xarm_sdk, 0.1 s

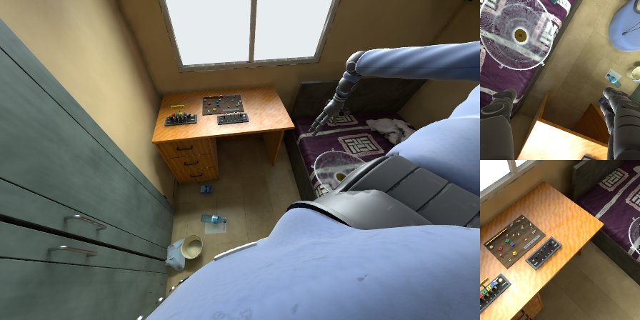R 520 -862 1008, 2 2 -100, -3 100 2, 152, tips 0 -92 177, 15 90 178, -15 90 178. Base. Head -30 53. Camera 118 -49 1666, 52 -30 -80, -50 -87 -1
arm.set_servo_cartesian([520.0, -861.9, 1007.7, 178.7, 1.2, -178.6])
arm.set_gripper_position(850)
arm.move_thumb(0.0, -91.8, 176.7)
arm.move_index(15.2, 90.1, 178.2)
arm.move_middle(-15.2, 90.1, 178.2)
base.move(0.0, 0.0, 0.0)
head.move(-29.8, 52.7)

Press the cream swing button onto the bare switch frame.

arm.set_servo_cartesian([520.8, -859.9, 1003.4, 177.7, 1.6, -177.6])
